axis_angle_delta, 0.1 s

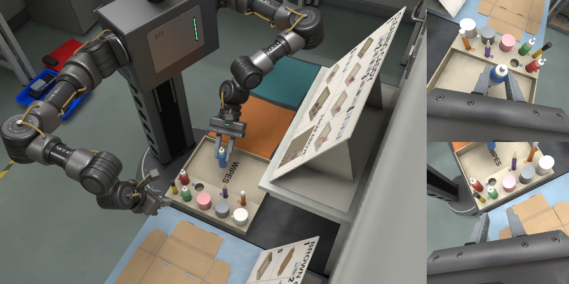R 501 -360 175, -7 56 -83, 99 13 0, 36. L 481 -115 131, 36 -60 -71, -86 -51 0, 29. Base. Camera 1125 -572 1253, -50 34 -80, 64 77 -8

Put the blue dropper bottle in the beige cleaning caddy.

right position: 0.0 0.0 0.0
left position: -1.1 -4.6 -0.2; rotation: 0.00 0.00 -1.00 5.0; gripper: 2.6
base: 0.0 0.0 0.0
